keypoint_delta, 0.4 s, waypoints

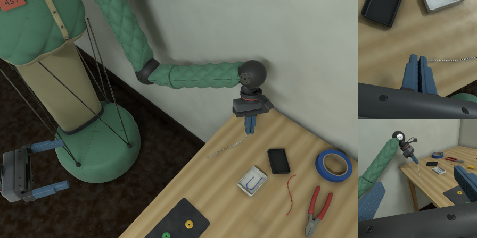R -290 619 253, 94 9 33, 34 -10 -94, 110. L 242 841 466, 9 88 -47, -98 0 -19, 3. Camera 912, -1 85 52, 100 1 0

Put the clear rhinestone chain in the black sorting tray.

R500500500501500500501500500 L512377485504499497512499502
